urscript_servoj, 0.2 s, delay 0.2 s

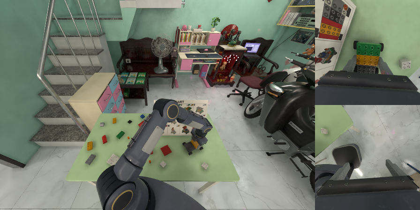R joints 10 -17 -27 115 -25 70 -24, 220 -441 1015, 0 1 -100, -10 -99 -1, 110. L joints -21 71 11 72 -37 52 9, 511 -69 770, 1 0 -100, -69 -72 -1, 63. Torso joints 485. Base. Camera 46 32 1505, 67 30 -67, 40 -91 0
servoj([0.1713, -0.2922, -0.4631, 2.0006, -0.4306, 1.2177, -0.4139]) # right
rq_move(0) # right
servoj([-0.3744, 1.2339, 0.1948, 1.2634, -0.6505, 0.9151, 0.1615]) # left
rq_move(110) # left
set_torso([0.485])
set_base([0.000, 0.000, 0.0000])

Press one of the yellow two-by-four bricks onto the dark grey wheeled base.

servoj([0.1711, -0.2949, -0.4608, 1.9981, -0.4309, 1.2229, -0.4133]) # right
servoj([-0.3749, 1.2300, 0.1945, 1.2701, -0.6453, 0.9224, 0.1601]) # left
rq_move(135) # left
set_base([0.000, 0.000, 0.0005])
